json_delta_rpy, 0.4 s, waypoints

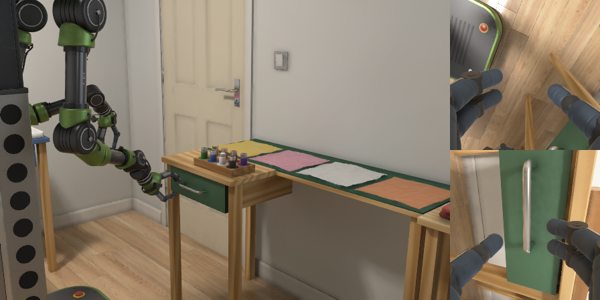R 485 -104 720, 94 5 -34, 34 9 94, 43, tips 0 -31 146, 12 30 147, -12 30 146. L 360 200 853, 0 0 -100, 94 34 0, 45, tips 0 32 146, 12 -30 147, -12 -30 147. Base. Camera -573 -1664 1337, 63 74 -24, 76 -65 0

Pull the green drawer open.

{"right": {"position": {"x": 79.9, "y": 5.3, "z": -26.7}, "rotation": {"roll": 4.1, "pitch": -2.7, "yaw": -5.6}, "grip": 0.35, "thumb": {"thumb_x": 0.0, "thumb_y": -0.2, "thumb_z": 0.0}, "index": {"index_x": 0.0, "index_y": 0.2, "index_z": 0.0}, "middle": {"middle_x": 0.0, "middle_y": 0.8, "middle_z": 0.8}}, "left": {"position": {"x": 0.3, "y": 0.2, "z": -0.2}, "rotation": {"roll": 0.0, "pitch": 0.1, "yaw": 0.0}, "thumb": {"thumb_x": 0.0, "thumb_y": 0.4, "thumb_z": 0.3}, "index": {"index_x": 0.0, "index_y": -0.4, "index_z": 0.1}, "middle": {"middle_x": 0.0, "middle_y": -0.4, "middle_z": 0.1}}}
